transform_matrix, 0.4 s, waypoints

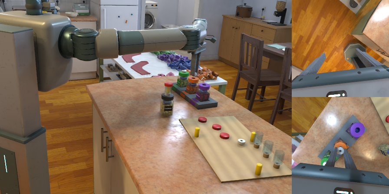R 687 -527 147, 0 0 -100, -98 17 0, 28. L 458 312 306, 0 0 -100, 0 -100 0, 128. Base. Camera -928 -935 668, 85 36 -39, 41 -91 5
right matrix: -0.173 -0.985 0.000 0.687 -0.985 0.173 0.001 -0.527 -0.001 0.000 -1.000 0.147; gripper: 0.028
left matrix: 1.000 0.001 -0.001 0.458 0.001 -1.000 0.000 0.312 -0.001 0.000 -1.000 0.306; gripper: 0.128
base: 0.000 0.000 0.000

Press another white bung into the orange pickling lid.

right matrix: -0.172 -0.985 -0.001 0.687 -0.985 0.172 0.002 -0.527 -0.002 0.002 -1.000 0.137; gripper: 0.000
left matrix: 1.000 0.001 -0.002 0.458 0.001 -1.000 0.000 0.312 -0.002 0.000 -1.000 0.306
